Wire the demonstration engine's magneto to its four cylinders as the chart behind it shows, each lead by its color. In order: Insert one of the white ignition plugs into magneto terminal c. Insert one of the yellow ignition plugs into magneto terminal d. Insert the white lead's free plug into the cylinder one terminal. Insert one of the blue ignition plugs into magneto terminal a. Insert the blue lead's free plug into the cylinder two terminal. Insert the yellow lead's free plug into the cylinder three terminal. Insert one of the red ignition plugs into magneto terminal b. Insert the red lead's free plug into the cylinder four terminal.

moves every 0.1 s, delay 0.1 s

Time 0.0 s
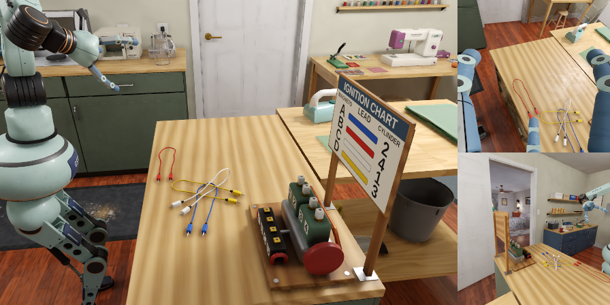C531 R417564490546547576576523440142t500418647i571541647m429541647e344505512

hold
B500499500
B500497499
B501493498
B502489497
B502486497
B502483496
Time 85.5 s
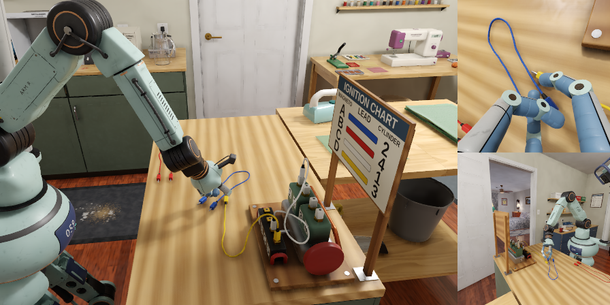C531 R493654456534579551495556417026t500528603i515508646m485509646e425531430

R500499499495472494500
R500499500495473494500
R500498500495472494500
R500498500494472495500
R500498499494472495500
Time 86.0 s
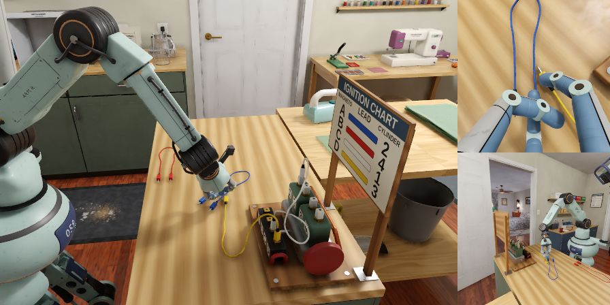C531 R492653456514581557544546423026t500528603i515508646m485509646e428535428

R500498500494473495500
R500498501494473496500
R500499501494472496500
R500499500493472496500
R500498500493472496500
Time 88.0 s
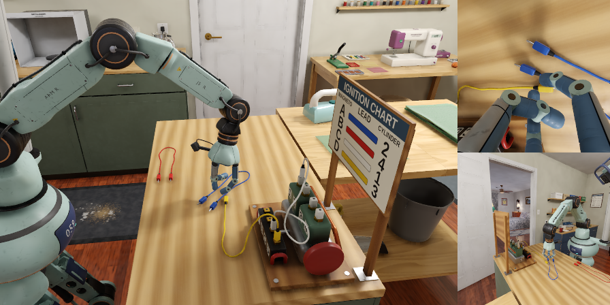C531 R491652455480595478557530577026t500528603i515508646m485509646e433543451

R499502501497491500500
R499501500499495500500
R500500500
hold
hold
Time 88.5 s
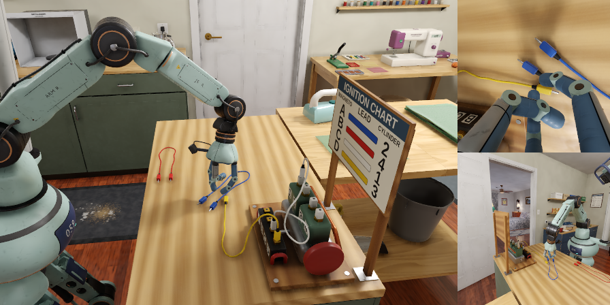C531 R491653455484594471544533584026t500528603i515508646m485509646e432543453

R498505498499499500500
R495511495499498499500
R494514492500498499500
R495514490
R496513491
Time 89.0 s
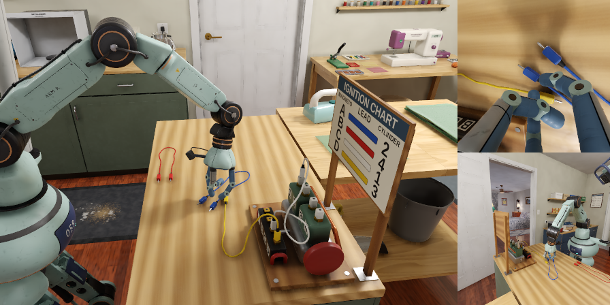C531 R489658453486594470542533585026t500528603i515508646m485509646e432543453

R497511494
R498507497
R499504499
R500502499
R500501500
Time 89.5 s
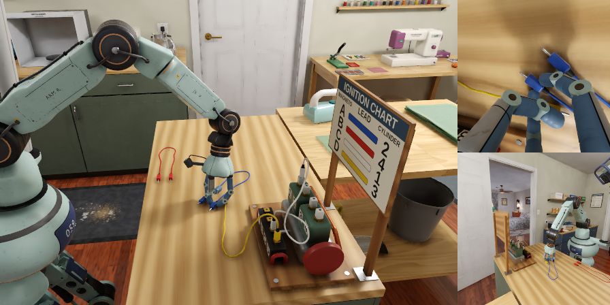C531 R487662450486594470542533585026t500528603i515508646m485509646e433544452

hold
hold
Ri490495499m509494499
Ri476486483m524486483
Ri475486482m525486482
Ri475490483m525490483
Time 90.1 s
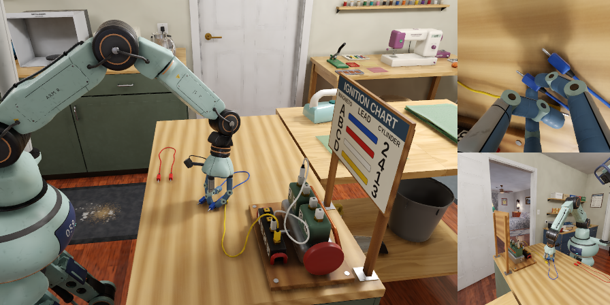C531 R487662450486594470542533585018t500528603i511499643m488499643e434545452

Ri476497487m524497487
hold
hold
hold
hold
R500493499502502497500
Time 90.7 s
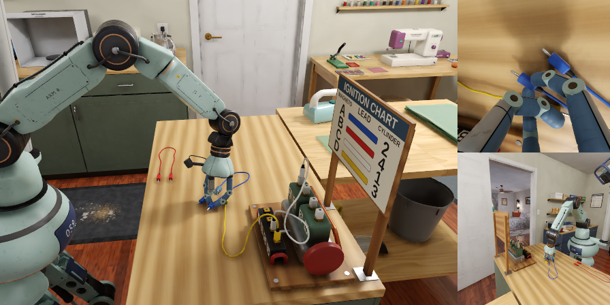C531 R487662450486594470542533585019t500528603i511498643m489498644e434545452

R501486498504504492500
R501481496506506487500
R501481493508508483500
R502480490510510480500
R503478488512511477500
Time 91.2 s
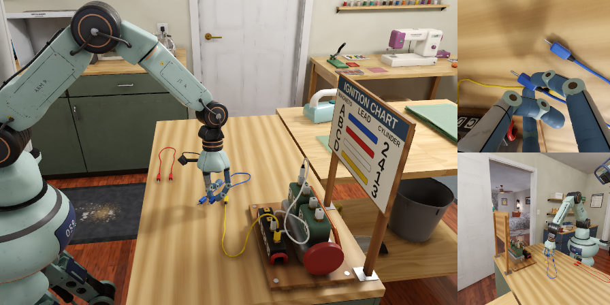C531 R489654448504598481556513582019t500528603i511498643m489498644e426534448

R504478486513511477500
R505478483513511477500
R507480481513511477500
R510481481514511477500
R513483480514512477500
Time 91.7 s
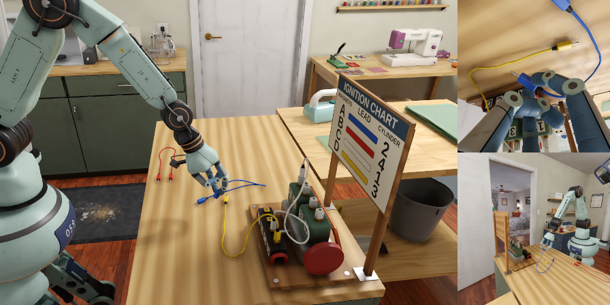C531 R493642439548588500568463563019t500528603i511498643m489498644e409518437

R515484479515511477500
R519487480516510478500
R522490482517510478500
R526494484517509477500
R528497487517508477500
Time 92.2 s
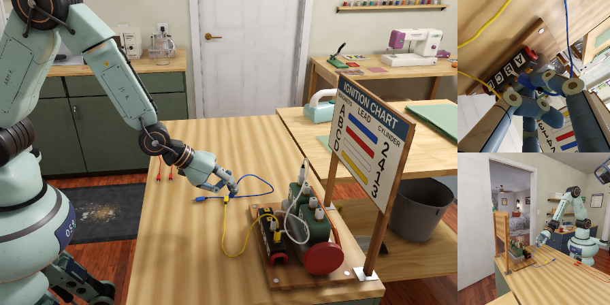C531 R503635430577563509556426536019t500528603i511498643m489498644e411519431

R529500491518508478500
R529503494517507480500
R528506497514505483500
R525508498510503487500
R519509500506502492500
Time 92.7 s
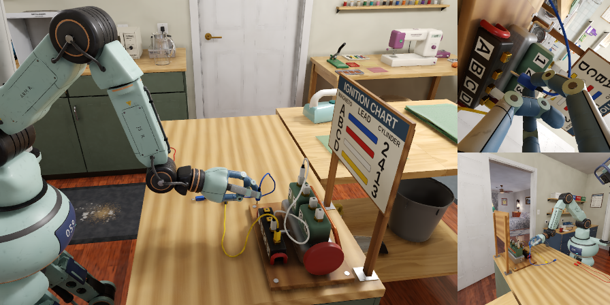C531 R521636426595527512527404504019t500528603i511498643m489498644e430537425

R512508501
R505505501
hold
hold
R500502501
R500505501
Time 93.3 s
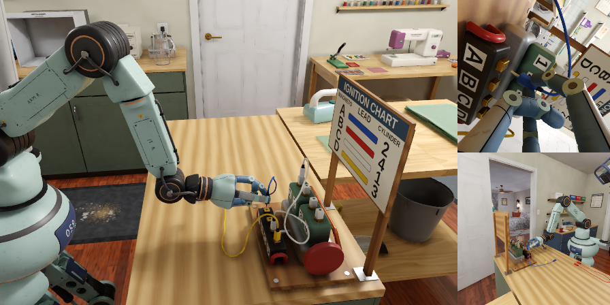C531 R524638426596524512524403502019t500528603i511498643m489498644e433541425

R500506501
R500505501
R500506500
R500508500
R500509500
